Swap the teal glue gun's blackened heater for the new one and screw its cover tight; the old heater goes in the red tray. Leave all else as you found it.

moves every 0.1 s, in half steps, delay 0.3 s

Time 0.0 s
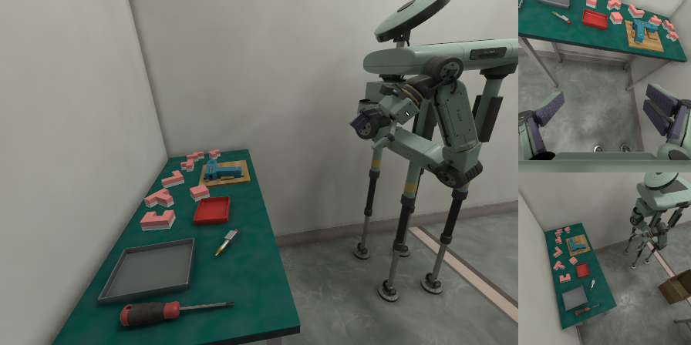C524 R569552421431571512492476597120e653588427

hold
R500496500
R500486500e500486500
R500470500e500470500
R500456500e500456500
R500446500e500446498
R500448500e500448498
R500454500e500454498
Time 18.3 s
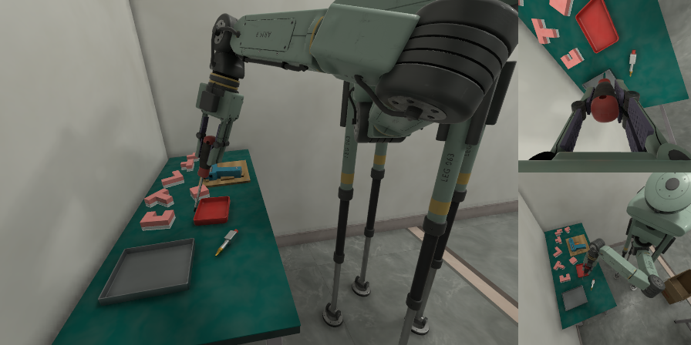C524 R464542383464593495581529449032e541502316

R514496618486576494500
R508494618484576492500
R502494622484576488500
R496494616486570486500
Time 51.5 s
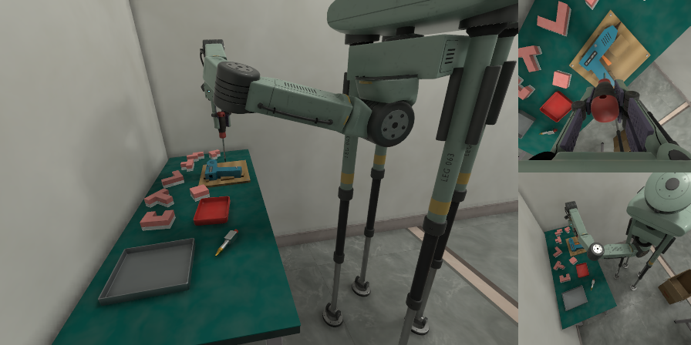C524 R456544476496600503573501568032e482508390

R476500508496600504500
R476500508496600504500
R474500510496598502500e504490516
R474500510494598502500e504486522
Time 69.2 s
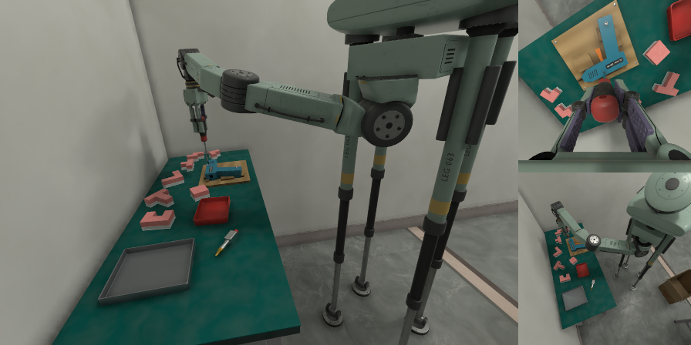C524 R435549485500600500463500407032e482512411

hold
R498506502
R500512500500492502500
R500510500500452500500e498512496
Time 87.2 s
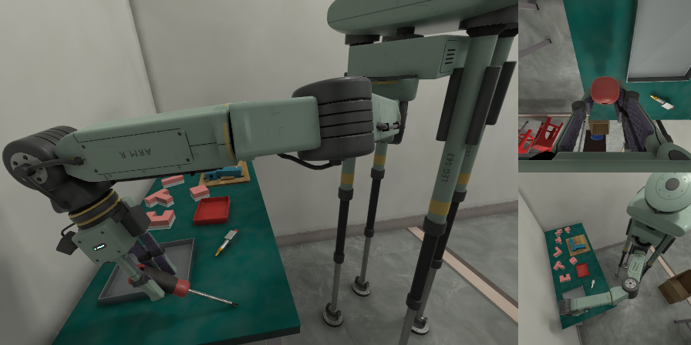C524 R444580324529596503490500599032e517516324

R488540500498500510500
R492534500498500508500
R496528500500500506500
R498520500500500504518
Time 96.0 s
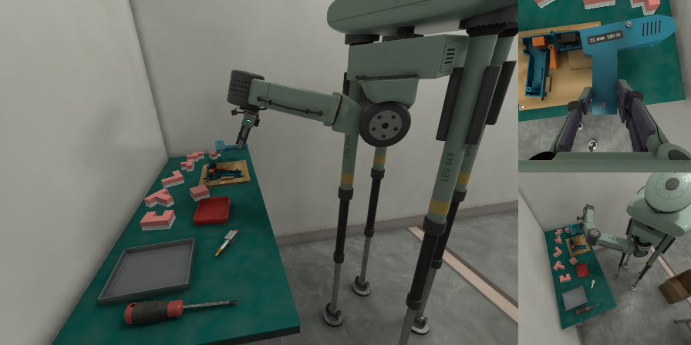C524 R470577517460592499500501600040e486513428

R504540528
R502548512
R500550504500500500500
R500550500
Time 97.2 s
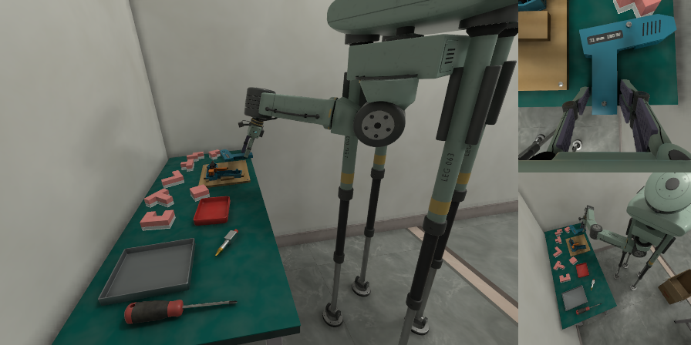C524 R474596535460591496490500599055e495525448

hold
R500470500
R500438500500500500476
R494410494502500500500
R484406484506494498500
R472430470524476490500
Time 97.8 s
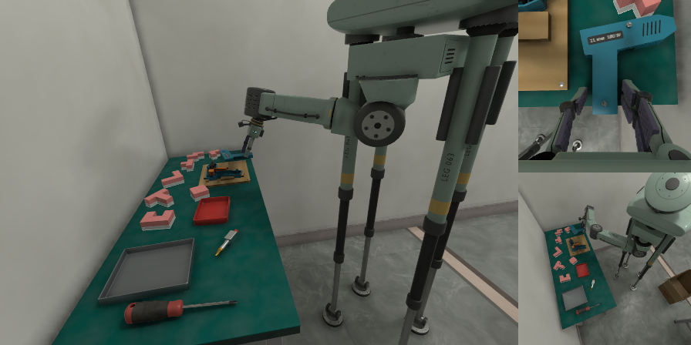C524 R474594534460591495490500599057e495525448

R464464460544460482500
R450488448552446480500
R440496438552438480500
R432500430546428480500
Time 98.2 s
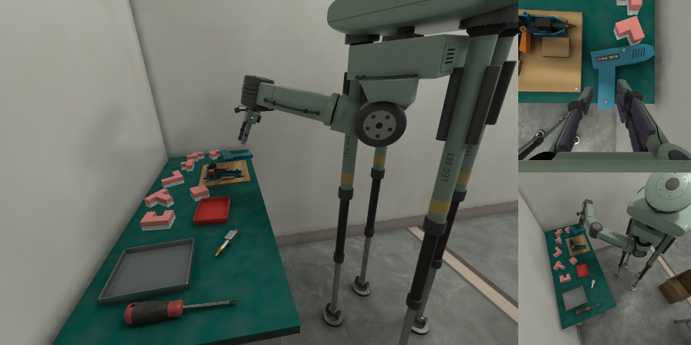C524 R471577532462592500483493598035e492516441

R430500426538420480500
R430502422522414478500
R432502422508416474500
R440502430498422468500
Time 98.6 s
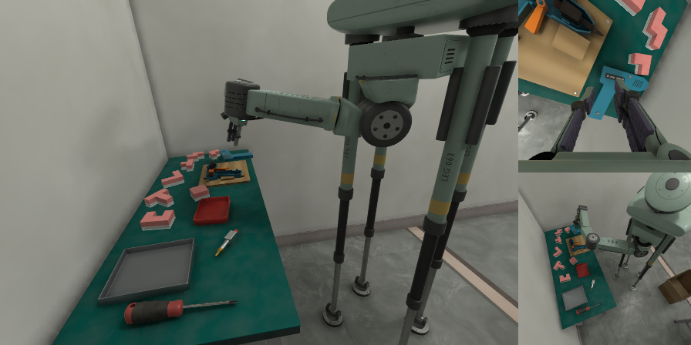C524 R459575519470594519442466574033e482519417

R446502436492428464500
R456508448488436462500
R464514458486444464500
R476532470490464476500
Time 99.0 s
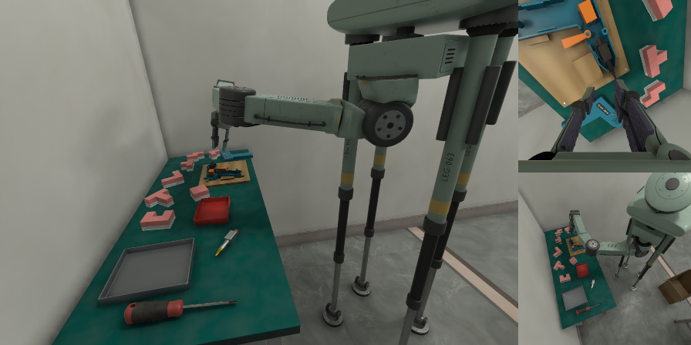C524 R445575504478597513406475524033e480521408

R488544484
R494534492
hold
hold
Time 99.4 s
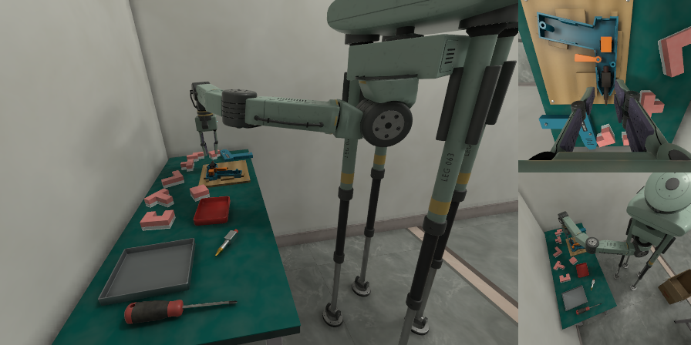C524 R437578495500600500401500487033e480524415

hold
R500516500
R500532500
R500540500
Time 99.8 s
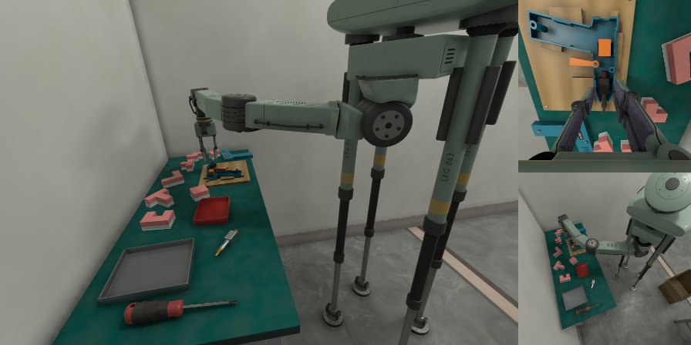C524 R437583494500600500401500486033e480526414

R500534500
R502518500502502500500
hold
R500500500
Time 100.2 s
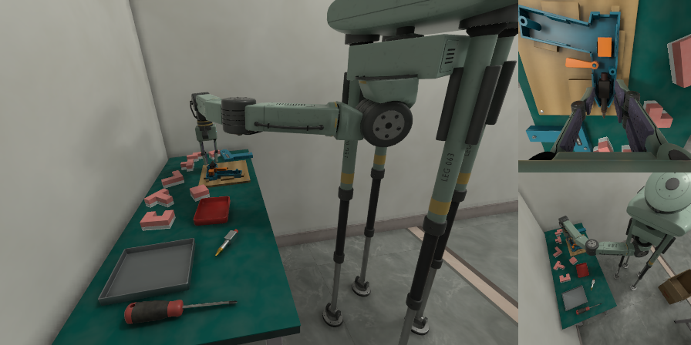C524 R437588494500600500401500486033e480528414

R498500500500500500482
hold
hold
hold
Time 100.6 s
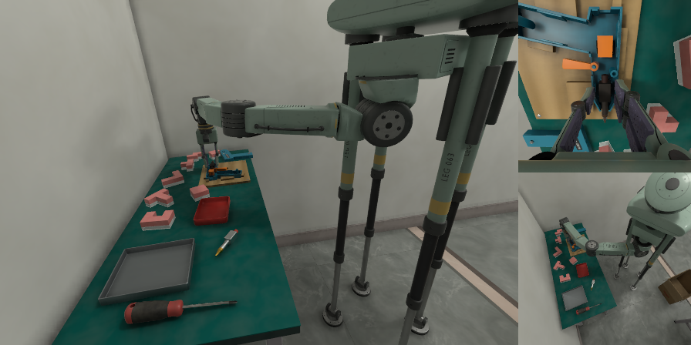C524 R437590494500600500401500487033e480529413

hold
hold
R500500500500500500491
hold
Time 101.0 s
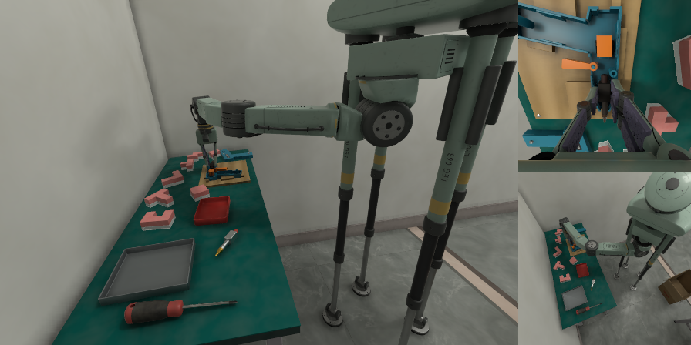C524 R437590494500600500401500487020e480529414

hold
R500486500
R500470500500508500500
R500448498500536500500
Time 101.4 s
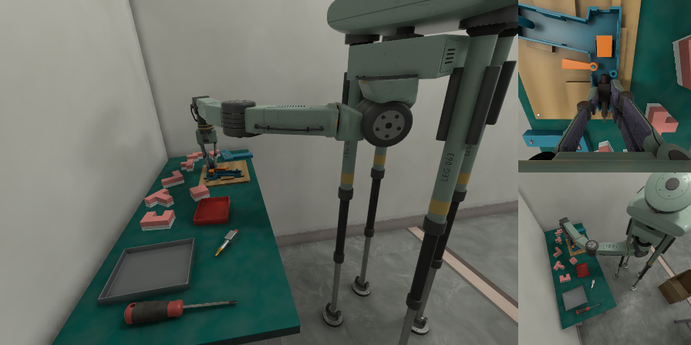C524 R437590494500600500401500487019e480529414

R502438492500564502500
R504446476504578510500
R506466460508580522500
R508484442510578530500
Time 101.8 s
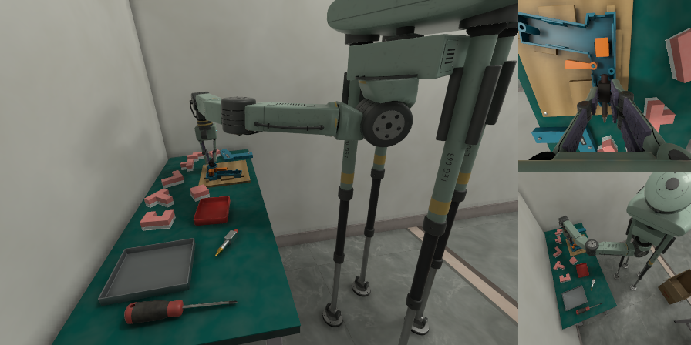C524 R437584493500600501400500498019e480527414

R512494434506576534500e502502370
R512498428500576536500
R514500424494578536500
R514500416486582534500
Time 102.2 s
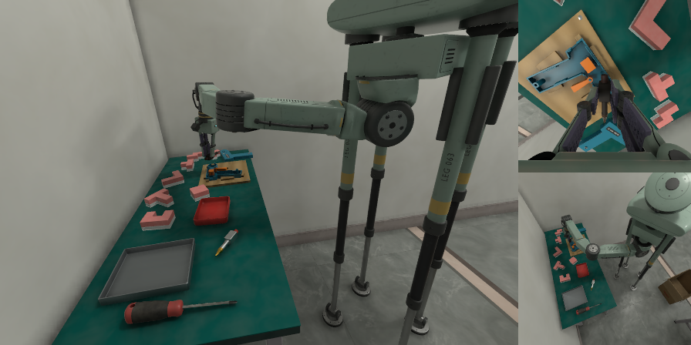C524 R438576486487599508416485552019e479522397

R516500414478584532500
R518502410468588528500
R518502408462590524500
R518500410458588514500
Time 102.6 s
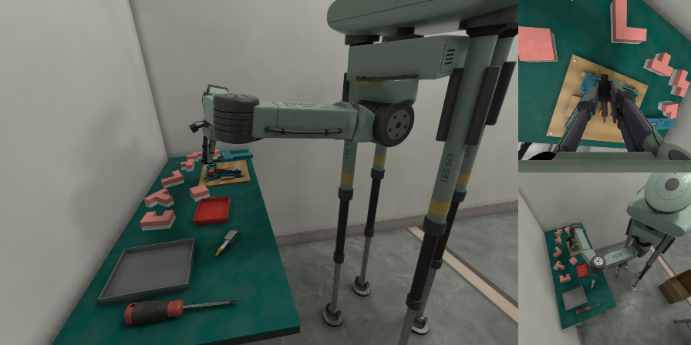C524 R441576470469593518462471588019e482522372

R518500408456586506500
R518500412456584496500
R518500416460584490500
R516500418462584482500
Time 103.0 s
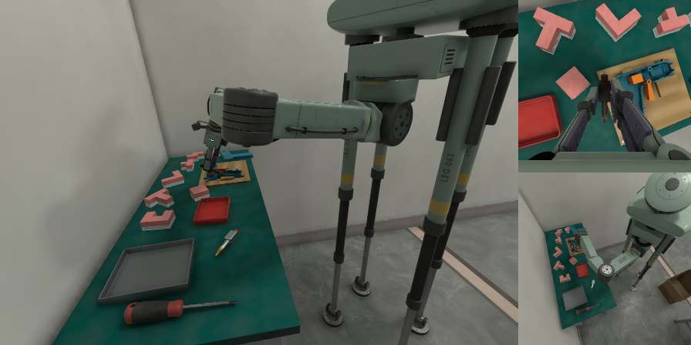C524 R444576451463592517527493596019e491517353

R516500422468580478500
R516500424474580474500
R516504428480576472500
R514518444488560474500
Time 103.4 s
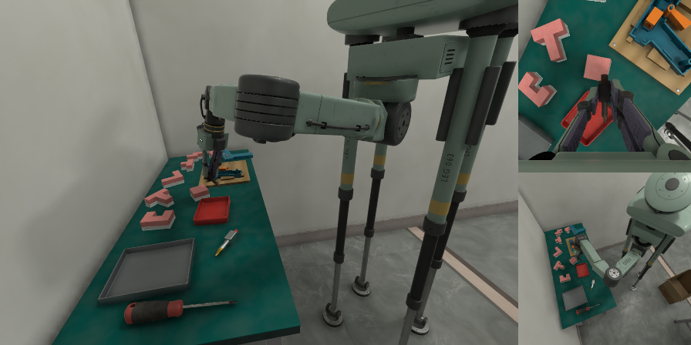C524 R448576433476597508578514561019e497514344

R510530464494538482500
R504524482496518492500
R500510494498506498500
hold
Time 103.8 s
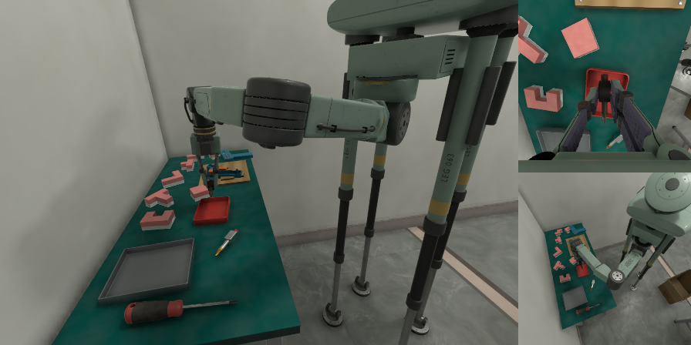C524 R451578419496600502599504513019e500515340

hold
R498518494500502500500
R498536488
R500544488
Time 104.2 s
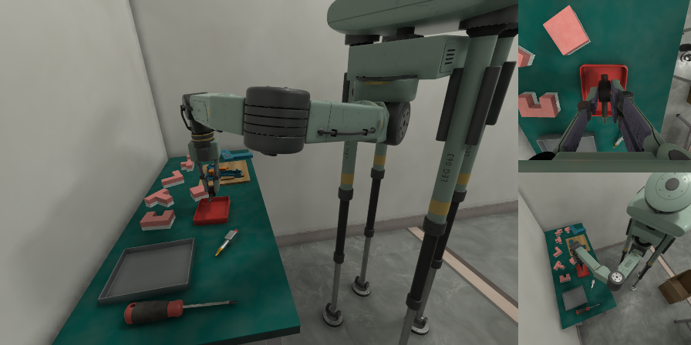C524 R452581416500600500600500504019e500517340

R500540494
R500538498
R500532500500500500517
R500520500
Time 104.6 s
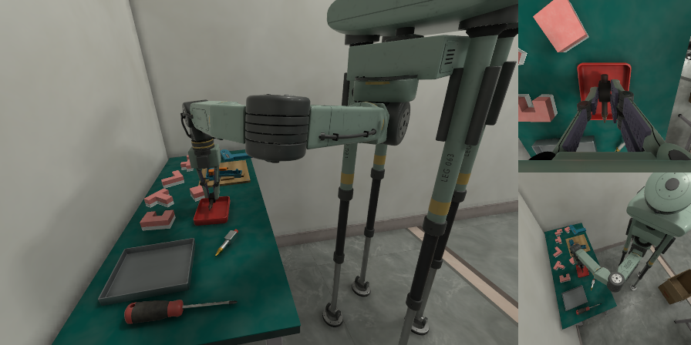C524 R452587415500600500600500503019e500520338

hold
hold
hold
hold
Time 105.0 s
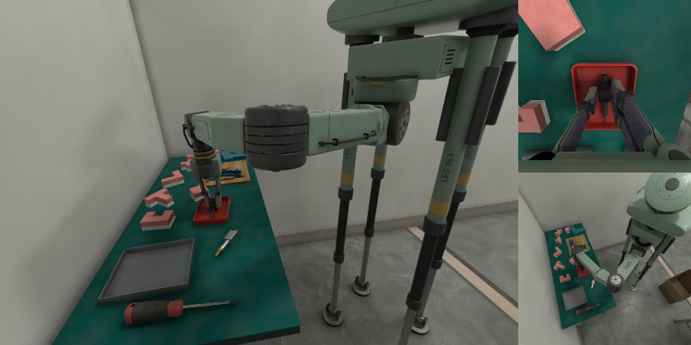C524 R452593414500600500600500503025e500523338

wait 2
R500472498
R504446492500502502504e512480490
R514432470500510510500
R524442442500518518500
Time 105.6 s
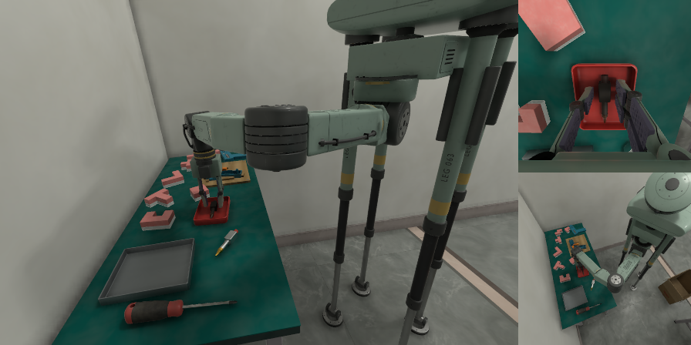C524 R452593414500600500600500503037e500523338

R532464418498526522500
R538488408496530518500
R542500402494532506500
R544500400492532496500
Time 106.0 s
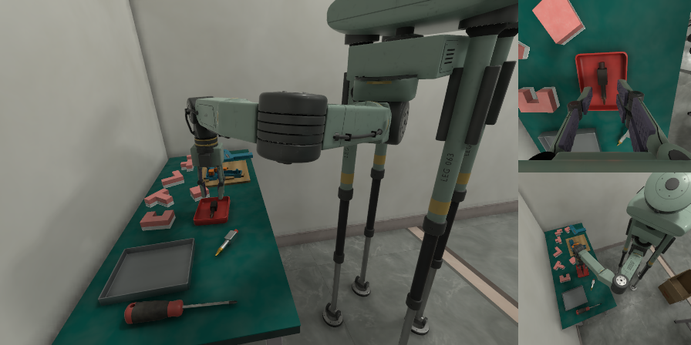C524 R454582408493600500600507497041e507518332

R546500400494532484500
R544504406498530476500
R532518430500522478500
R520530456500514486500
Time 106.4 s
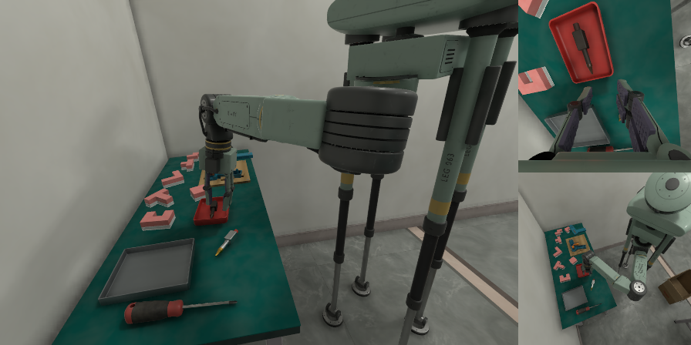C524 R462580388486599499596513474041e527518318

R510526482500508492500
hold
hold
hold
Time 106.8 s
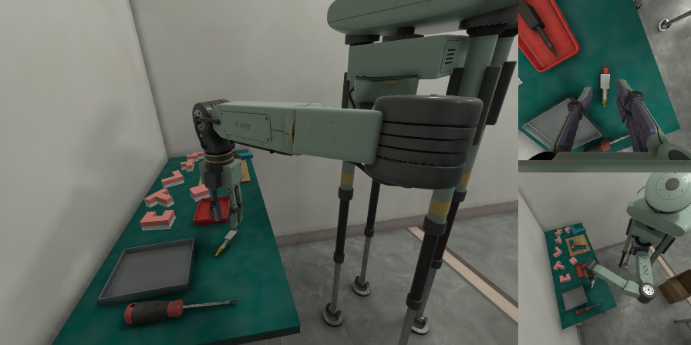C524 R469583374499600500591501459041e537521313

R498522506
R498544514
R500550514
R500542508
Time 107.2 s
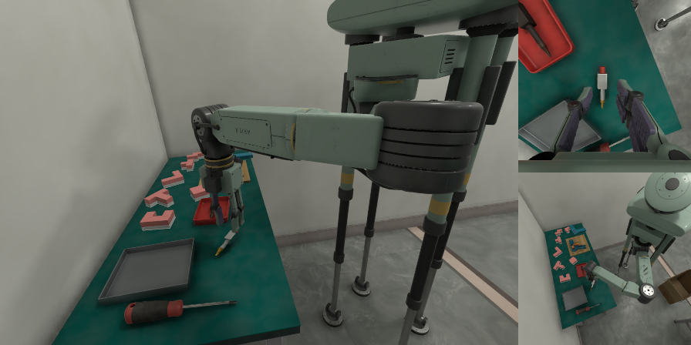C524 R470584373500600500590500457041e537521312

R500524502
hold
hold
R500500500500500500474
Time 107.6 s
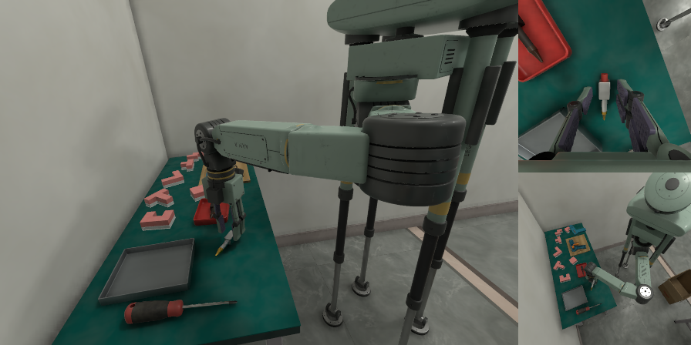C524 R470593375500600500590500457041e535525313

hold
hold
hold
hold
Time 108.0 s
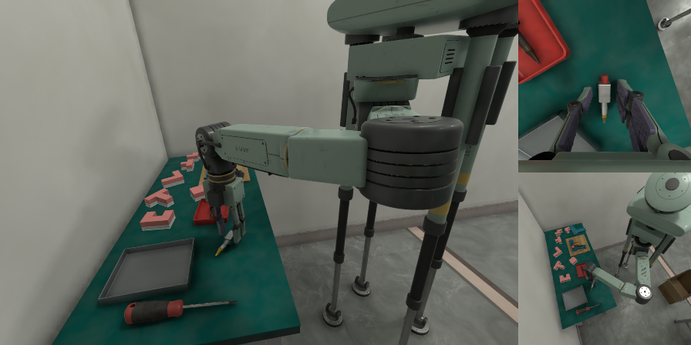C524 R470594375500600500590500457039e535526313

hold
hold
R500500500500500502491
hold
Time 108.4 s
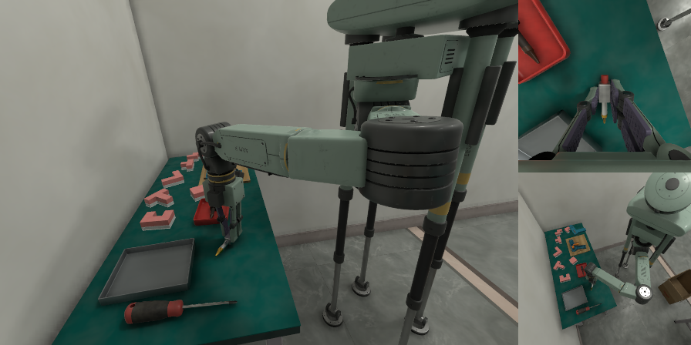C524 R470594375500600500590500457020e535526313

hold
hold
hold
R500468500
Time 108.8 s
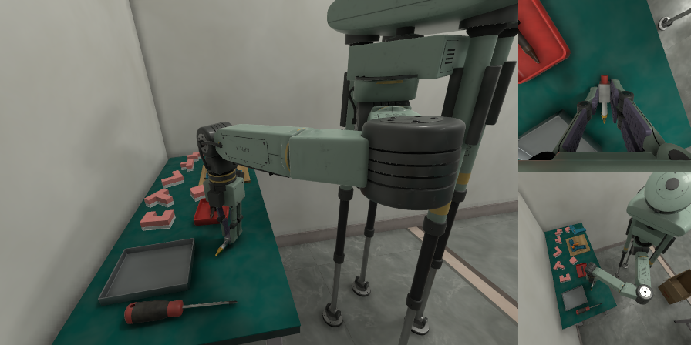C524 R470594375500600500590500457019e535526313

R498436502500498500500
R494416518498486502500e492460508
R490420538498472506500
R482446562502448516500
R476474580506426522500
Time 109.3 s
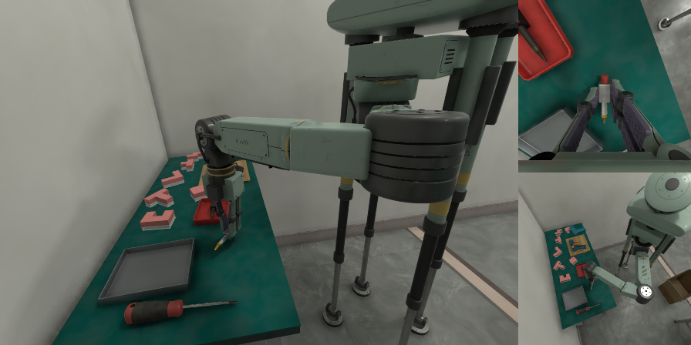C524 R469588375499600500591501458019e535523313

R472492590512414524500
R470498596516412524500
R470500598524412524500e442496536
R468500602530412522500e438502540
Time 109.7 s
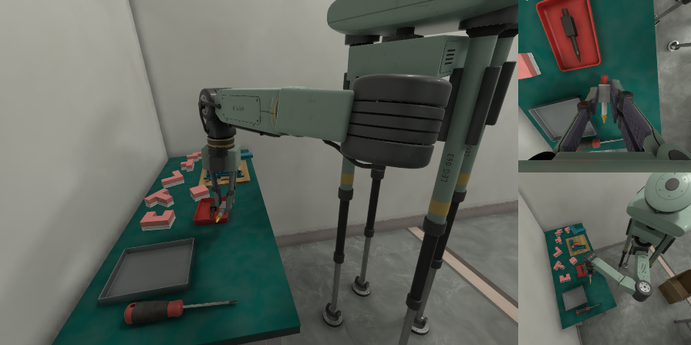C524 R466576387490599499599510492019e529515317

R470500602536412516500
R470500604538412512500
R470500606542412508500
R468500606544412502500
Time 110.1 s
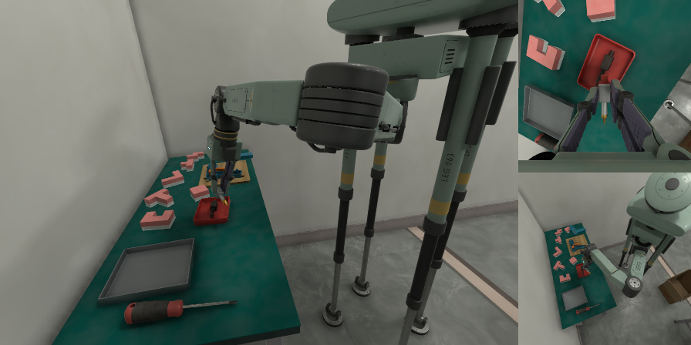C524 R459576410472596503577521560019e514512328

R468500606544410496500
R468500608544410490500
R470500608542412484500
R470500606538412480500
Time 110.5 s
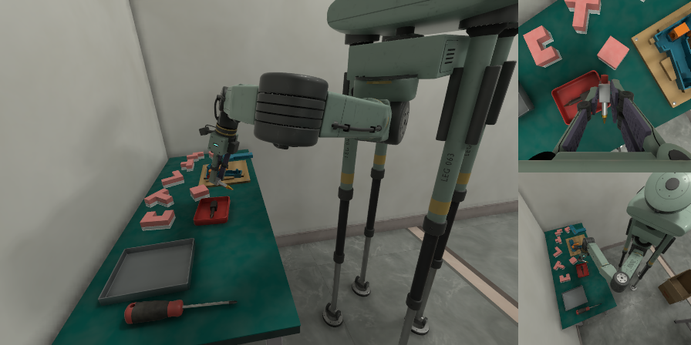C524 R453576432465593510525499597019e499515341

R472502606532410476500
R472502606528410472500
R472502602520410468500
R472500596514412468500
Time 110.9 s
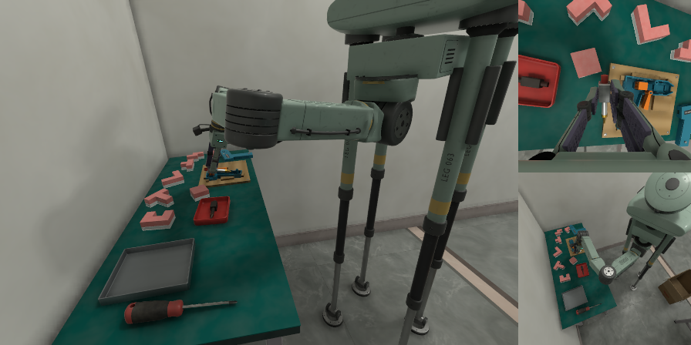C524 R447576451467593514469475592019e490519354

R474500596506414470500
R476500592500416470500
R478506586494418472500
R480514574492426476500
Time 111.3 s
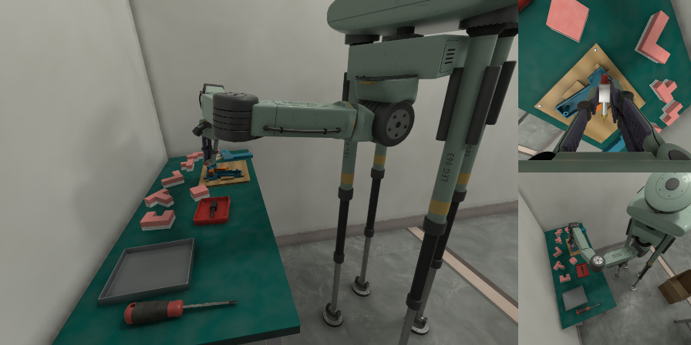C524 R441576475482598510412480543019e479522386

R488532548494454486500
R494542522498482496500
R496532506
hold
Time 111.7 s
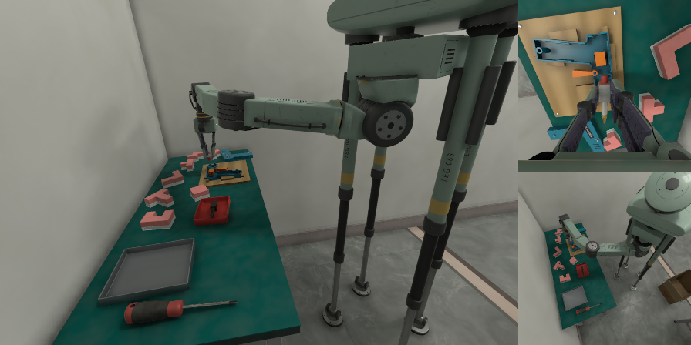C524 R437579492500600500401500490019e480524413

hold
hold
R502510498
R504518496
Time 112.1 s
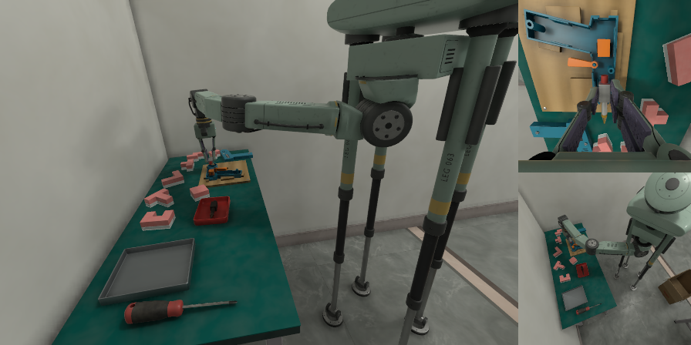C524 R436584493500600500401500486019e480526414

R504522496500498500500
R500518498
R500516500
R500514500
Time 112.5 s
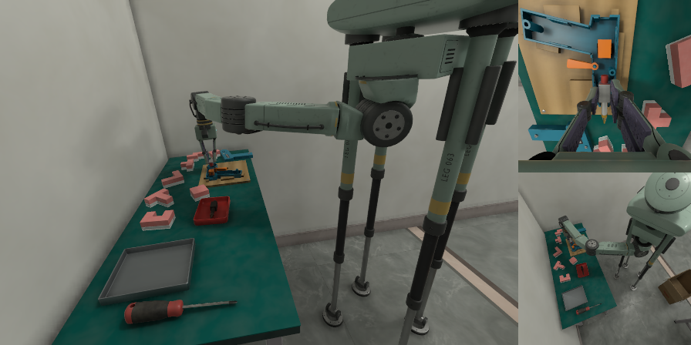C524 R437586493500600500401500487019e480527413

R500510502
R500504504
R500504506
R498504506
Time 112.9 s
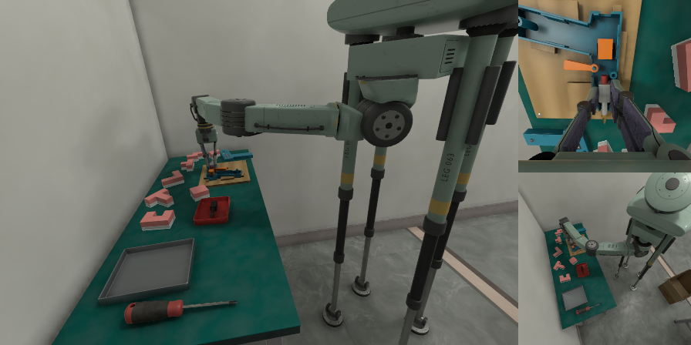C524 R437589493500600500401500486019e480528413

R498504504
hold
R502502500
R502502496
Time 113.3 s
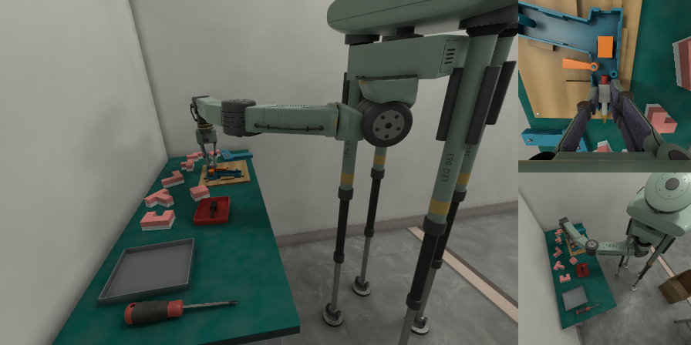C524 R437590494500600500401500486019e480529414

hold
hold
hold
R500502498498500500513
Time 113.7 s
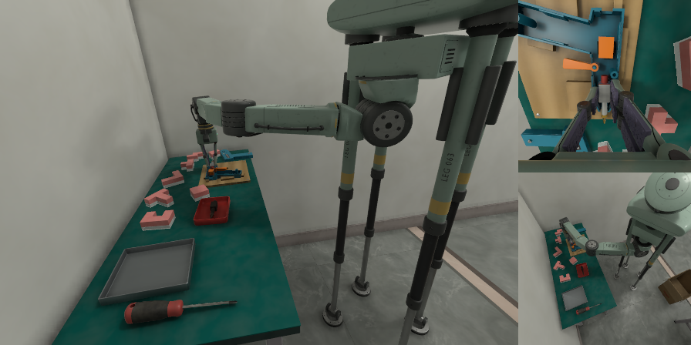C524 R437590494500600500401500486019e480529414

hold
R500502500500500500500
hold
R500500500
hold
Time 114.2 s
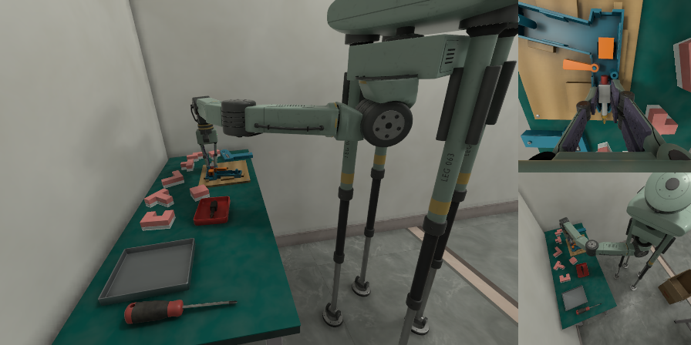C524 R437590493500600499401500486024e480529414

hold
hold
R500472500
R502444504500502500524e504478502
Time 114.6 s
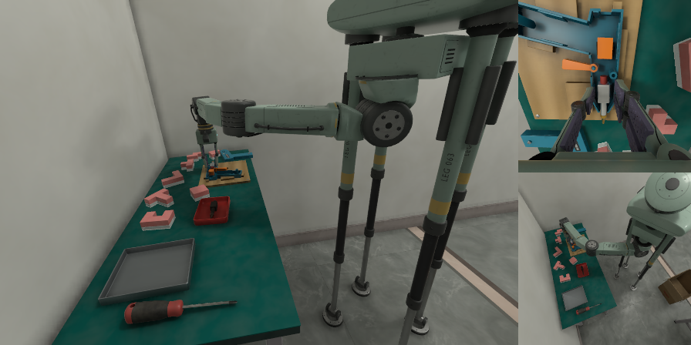C524 R437590493500600500401500486032e480529414

R512428514502510508500e502468500
R522434526504522516500e502468490
R530456536508538526500
R534478544510554532500
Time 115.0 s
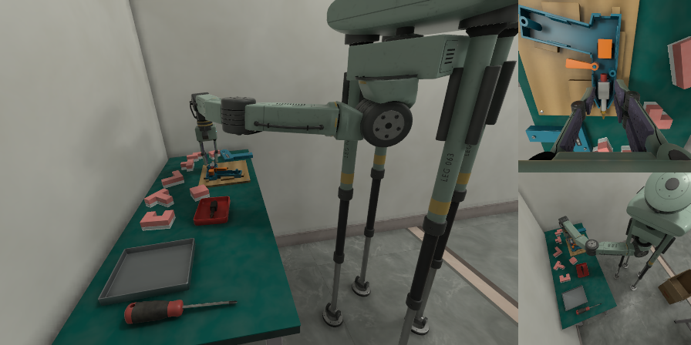C524 R437585493500600500401500486034e480527414

R544494554510564534500
R550498560508570534500
R560500568500574528500
R564500572490580524500
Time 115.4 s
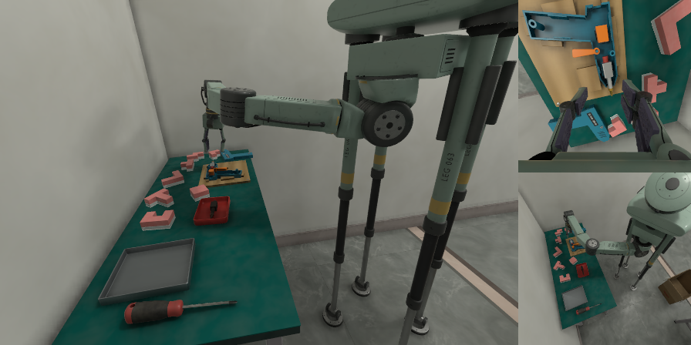C524 R443575500484598507402483511056e480521410

R570500578476582520500
R568500574464578518500
R562500568456568516500
R556502560452558516500
